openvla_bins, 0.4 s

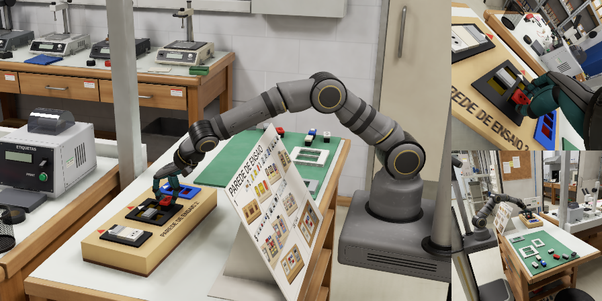R -152 128 1561, 2 92 39, -91 -14 38, 19, tips 13 24 104, 18 55 105, 3 56 105. Base. Camera 793, 0 -93 -38

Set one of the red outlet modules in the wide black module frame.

128 130 128 128 128 128 14 128 128 128 128 128 128 128 128 128 128 128 128
